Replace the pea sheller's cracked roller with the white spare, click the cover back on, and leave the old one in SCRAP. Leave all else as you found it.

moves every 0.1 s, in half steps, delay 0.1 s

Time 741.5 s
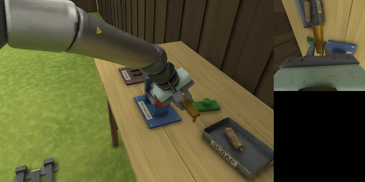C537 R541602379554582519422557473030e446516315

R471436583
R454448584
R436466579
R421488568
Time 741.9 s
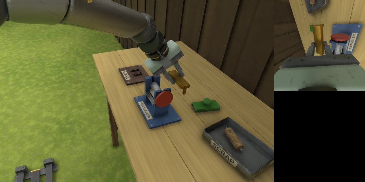C537 R531591397554582519422557473030e441511325

R428508550
R449522529
R473522512
hold
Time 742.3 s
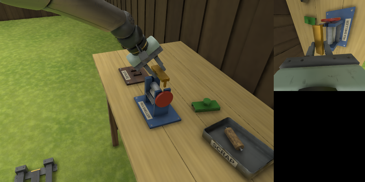C537 R520595405554582519422557474030e436507331

R497500499
hold
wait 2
R500502500
R499510498
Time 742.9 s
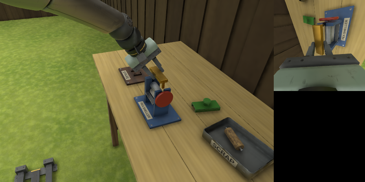C537 R519595405554582519422557473030e436507331

R499518498
R500520500
R498522501e511510504
R497522499
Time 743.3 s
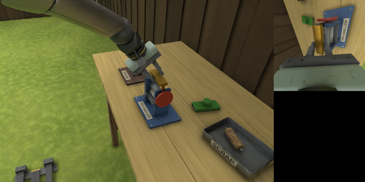C537 R519600405554582519422557473030e437509332

R499522498
R498512501
hold
hold
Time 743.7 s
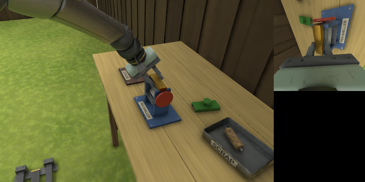C537 R519603405554582519422557473030e438510333

hold
R500502500498500501524
hold
hold
R500500500
